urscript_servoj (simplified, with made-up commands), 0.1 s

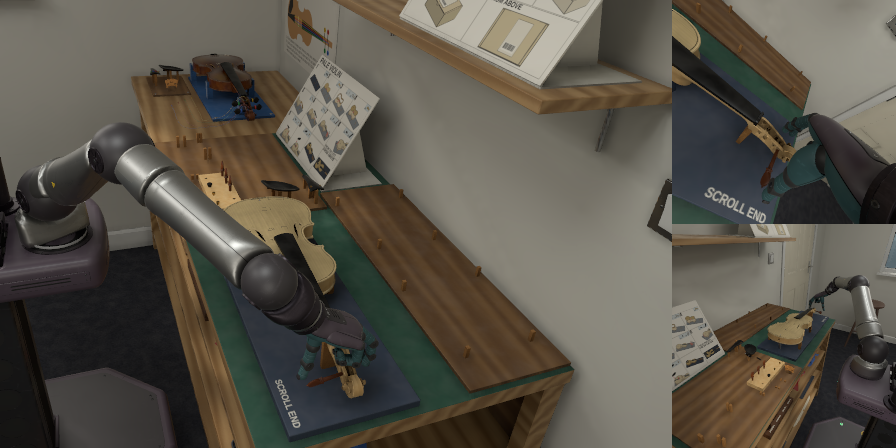R joints 62 57 -2 44 -141 -66 104, 474 -549 90, 2 0 -100, 100 2 2, 92, tips 15 -6 124, 24 100 126, 6 102 125, -10 40 66, -22 39 59. Torso joints 576. Base. Camera 169 -1175 775, 36 78 -52, 92 -37 8
servoj([1.0740, 0.9963, -0.0374, 0.7644, -2.4551, -1.1460, 1.8127])
rq_move(10)
set_thumb([0.015, -0.006, 0.124])
set_index([0.024, 0.100, 0.126])
set_middle([0.006, 0.102, 0.125])
set_ring([-0.010, 0.040, 0.066])
set_little([-0.022, 0.039, 0.059])
set_torso([0.576])
set_base([0.000, 0.000, 0.0000])

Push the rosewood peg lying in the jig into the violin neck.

servoj([1.0905, 0.9995, -0.0205, 0.8092, -2.4253, -1.1063, 1.7628])
rq_move(26)
set_thumb([0.015, -0.004, 0.125])
set_index([0.024, 0.099, 0.126])
set_middle([0.006, 0.100, 0.126])
set_ring([-0.010, 0.040, 0.064])
set_little([-0.021, 0.039, 0.058])
